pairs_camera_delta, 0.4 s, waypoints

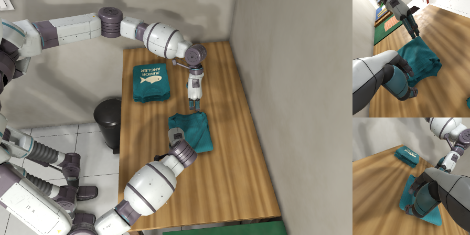R -4 132 1266, 1 46 89, -8 -89 46, 38, tips 22 29 153, 30 87 154, 6 87 155. L 81 -80 1395, 1 43 90, -10 -90 43, 38, tips 21 -29 153, 30 -87 154, 6 -87 154. Base. Camera 1181, -3 -58 -81

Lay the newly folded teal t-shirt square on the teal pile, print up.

R: position x=+0 y=+4 z=+5 rotation rx=+0.6 ry=-0.3 rz=+0.2 grip=-1 thumb thumb_x=+0 thumb_y=+0 thumb_z=+0 index index_x=+0 index_y=+0 index_z=+0 middle middle_x=+1 middle_y=+0 middle_z=+0 | L: position x=+52 y=+115 z=-90 rotation rx=-4.7 ry=+0.6 rz=-0.2 grip=+1 thumb thumb_x=+0 thumb_y=+0 thumb_z=+0 index index_x=+0 index_y=+0 index_z=+0 middle middle_x=+0 middle_y=+0 middle_z=-1 | base forward=+0 left=+0 turn_left=+0.0
